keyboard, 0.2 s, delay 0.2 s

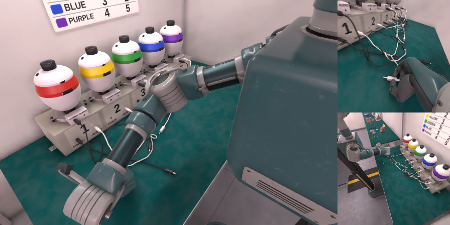R -189 534 310, -35 91 23, 54 0 84, 2, tips 17 34 107, 18 55 109, 7 45 62, -10 43 56, -22 41 51. Base. Camera 538, -2 62 78, 100 3 0

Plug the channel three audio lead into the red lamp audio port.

> r3 x2 index 1 -1 -1
